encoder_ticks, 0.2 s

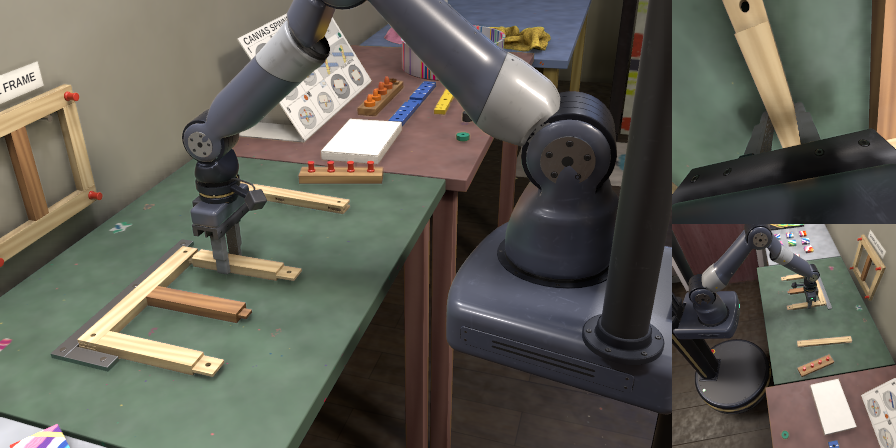R joints -14 57 75 0 48 5, 565 124 14, 1 0 -100, -16 99 0, 30. Torso joints 541. Base. Camera -142 884 615, 48 -74 -47, -85 -52 -5
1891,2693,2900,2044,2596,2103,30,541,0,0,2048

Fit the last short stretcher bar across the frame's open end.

1892,2709,2866,2043,2594,2102,0,541,0,0,2048
